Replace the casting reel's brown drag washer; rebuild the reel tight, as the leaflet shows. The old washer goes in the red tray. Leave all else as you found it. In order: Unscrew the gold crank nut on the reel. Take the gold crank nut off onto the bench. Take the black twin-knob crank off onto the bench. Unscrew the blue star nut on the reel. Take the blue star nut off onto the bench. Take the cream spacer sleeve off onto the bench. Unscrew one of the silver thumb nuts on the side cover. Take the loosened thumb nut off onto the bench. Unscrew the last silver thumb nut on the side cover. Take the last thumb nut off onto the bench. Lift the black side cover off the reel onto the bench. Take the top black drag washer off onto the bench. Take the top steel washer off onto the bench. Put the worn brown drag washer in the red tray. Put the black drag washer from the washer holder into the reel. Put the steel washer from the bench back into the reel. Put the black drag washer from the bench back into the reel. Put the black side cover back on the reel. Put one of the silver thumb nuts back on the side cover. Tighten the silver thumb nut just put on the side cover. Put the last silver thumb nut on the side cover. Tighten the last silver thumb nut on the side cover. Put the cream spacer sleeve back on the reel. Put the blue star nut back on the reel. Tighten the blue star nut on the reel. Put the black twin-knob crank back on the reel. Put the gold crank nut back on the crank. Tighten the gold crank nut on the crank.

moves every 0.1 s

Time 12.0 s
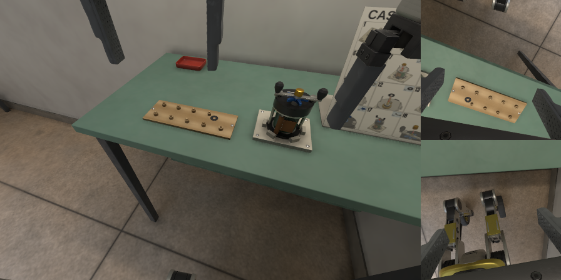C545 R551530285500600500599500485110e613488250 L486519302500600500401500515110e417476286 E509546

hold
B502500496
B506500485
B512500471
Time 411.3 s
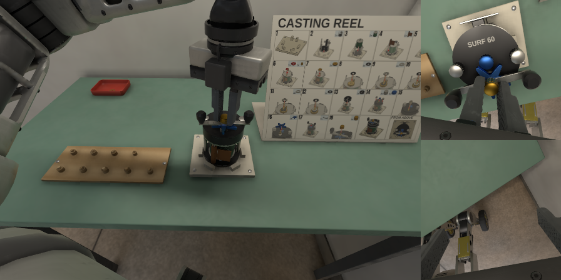C544 R616531278500600500593500463110e624504211 L507550315500600500584500445017e437509321 E522545

L500500500500538500500
L499500500500537500500
L500500500500524500500
hold
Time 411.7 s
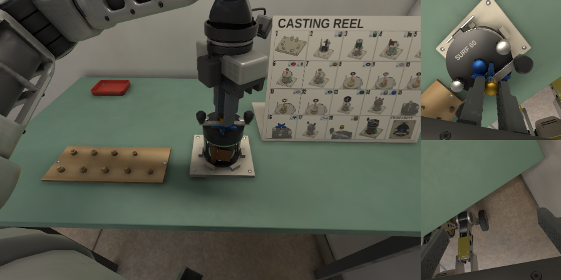C544 R617531278500600500593500463110e624504212 L507550315500600500554500416016e437512322 E522545

hold
hold
L500500500500510500500
L500500500500518500500e501500500
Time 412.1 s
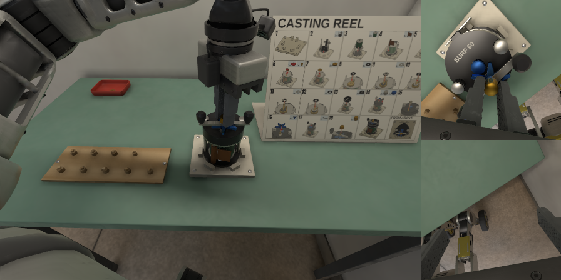C544 R617531278500600500593500463110e624504211 L507550315500600500547500411017e437512322 E522545

L500500500500514500500
hold
hold
L500500500500501500510
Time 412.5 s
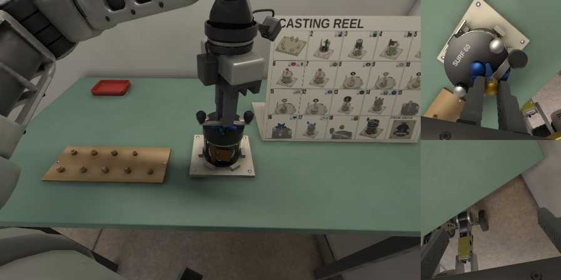C544 R617531278500600500593500463110e624504211 L507550315500600500539500408019e437512322 E522545

hold
hold
hold
L500490500
L499480500
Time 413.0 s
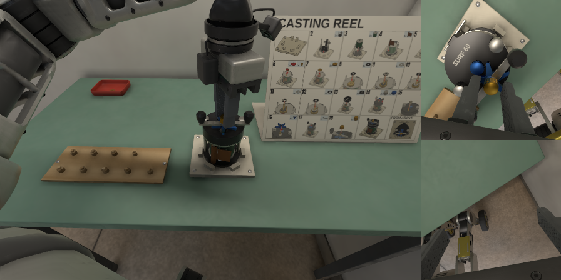C544 R617531278500600500593500463110e624504211 L507549315500600500539500408027e437511322 E522545

L496477500
L490479500500500500533e492484494
L478481500e479487492
L465483500e469496491
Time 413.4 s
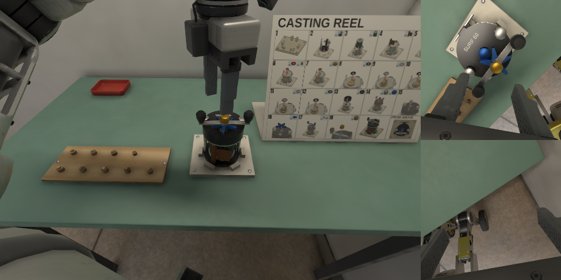C544 R616531278500600500593500463110e624504212 L502539315500600500539500408060e433506320 E522545

L459484501e464497488
L459484501e464493484
L468486500e471493485
L479491500
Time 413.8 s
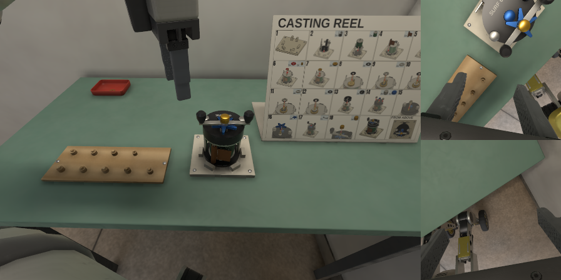C544 R617531278500600500593500463110e624504212 L486532315501600500539500408060e418504314 E522545

L490496500
hold
hold
hold
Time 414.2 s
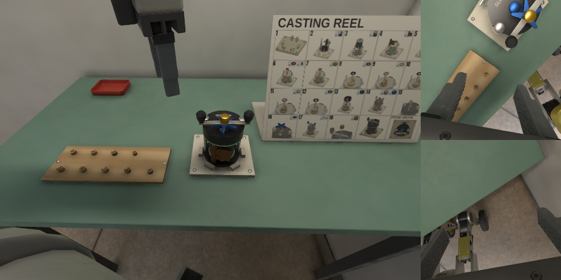C544 R617531278500600500593500463110e624504212 L483531315500600500539500408060e416504313 E522545

hold
hold
hold
hold
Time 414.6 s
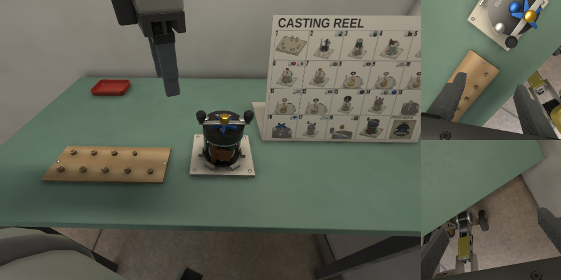C544 R617531278500600500593500463110e624504212 L483531315500600500539500408060e416504313 E522545

hold
hold
hold
hold
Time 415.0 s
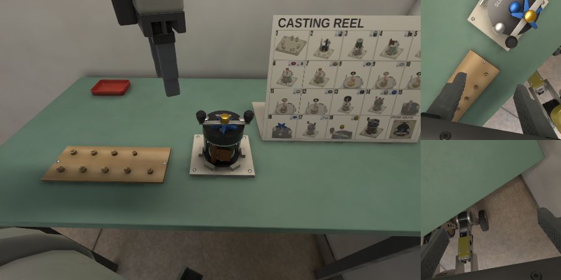C544 R617531278500600500593500463110e624504212 L483531315500600500539500408060e416504313 E522545

done
